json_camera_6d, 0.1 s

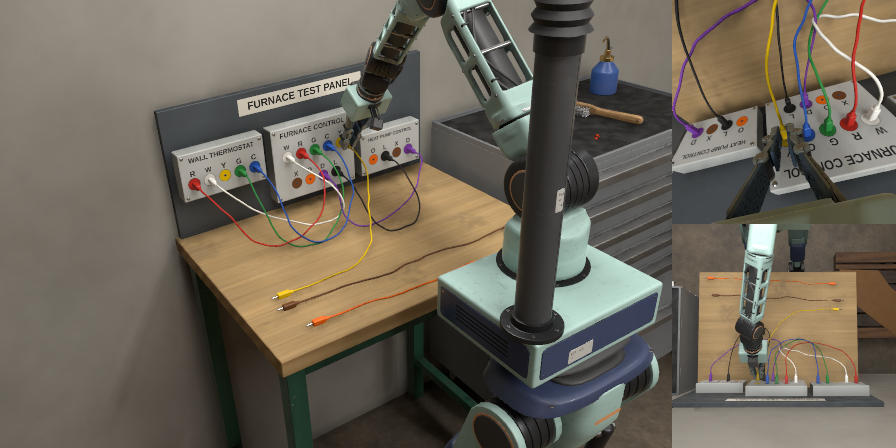R 31 -207 1657, -25 50 83, -85 30 -43, 11. Base. Camera 785, -6 -87 -48
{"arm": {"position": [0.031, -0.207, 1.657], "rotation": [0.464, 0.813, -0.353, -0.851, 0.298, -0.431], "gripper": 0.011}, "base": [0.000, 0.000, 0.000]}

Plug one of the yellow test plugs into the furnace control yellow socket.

{"arm": {"position": [0.026, -0.210, 1.664], "rotation": [0.461, 0.817, -0.345, -0.851, 0.298, -0.431], "gripper": 0.000}, "base": [0.000, 0.000, 0.000]}
